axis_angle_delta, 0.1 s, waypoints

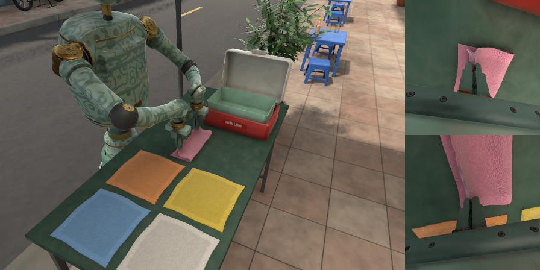R 388 -33 47, 0 1 -100, 100 1 0, 3. L 388 154 46, 0 0 -100, 100 1 0, 3. Base. Camera 912 -913 854, -34 74 -59, 90 43 2

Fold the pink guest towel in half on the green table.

right position: 0.2 0.1 -2.0; rotation: 0.49 0.87 -0.10 0.1; gripper: 0.1
left position: 0.1 0.1 -2.1; rotation: 0.26 0.81 0.53 0.4; gripper: 0.1
base: 0.0 0.0 0.0
